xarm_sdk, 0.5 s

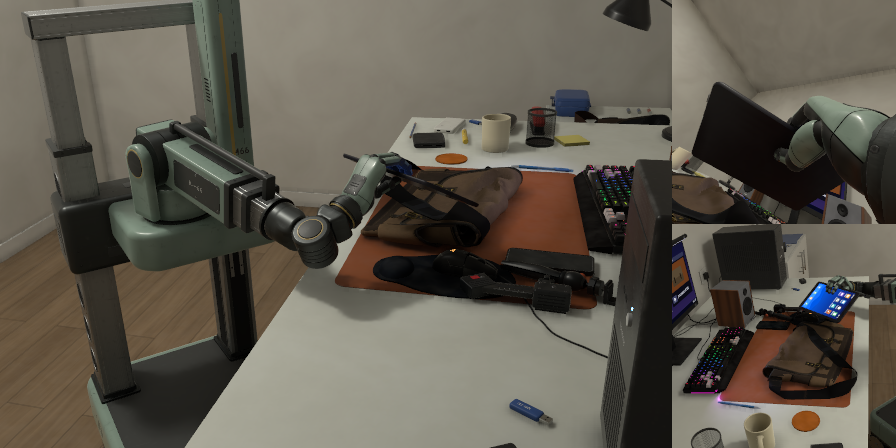R 411 327 169, -20 96 -21, -7 20 98, 2, tips 16 35 123, 22 52 125, 3 52 125, -13 53 121. Camera 1449 -370 602, -81 44 -39, 49 87 -4
arm.set_servo_cartesian([411.2, 327.3, 169.4, 101.9, 1.4, -167.8])
arm.set_gripper_position(15)
arm.move_thumb(15.6, 35.3, 122.5)
arm.move_index(21.5, 52.0, 125.1)
arm.move_middle(3.5, 51.9, 125.0)
arm.move_ring(-12.7, 52.8, 121.1)

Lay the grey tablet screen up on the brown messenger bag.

arm.set_servo_cartesian([350.7, 458.0, 181.8, 106.0, 1.1, -153.5])
arm.set_gripper_position(0)
arm.move_thumb(16.6, 61.8, 111.3)
arm.move_index(19.3, 30.5, 113.1)
arm.move_middle(4.9, 42.5, 119.7)
arm.move_ring(-12.3, 50.0, 119.8)
